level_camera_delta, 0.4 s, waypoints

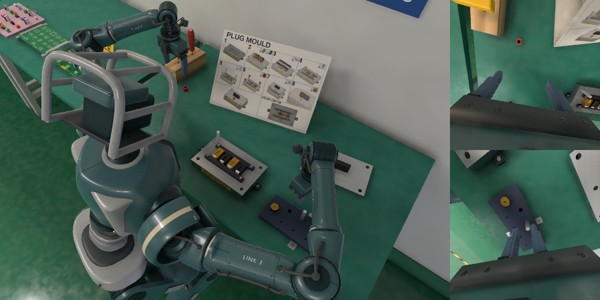R 248 816 462, 0 100 -1, 81 0 59, 24. L -172 756 993, 2 100 1, 74 -1 -67, 90. Base. Camera 944, 2 79 61, 100 -2 0

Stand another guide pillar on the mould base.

R515532483499500500500 L500500500
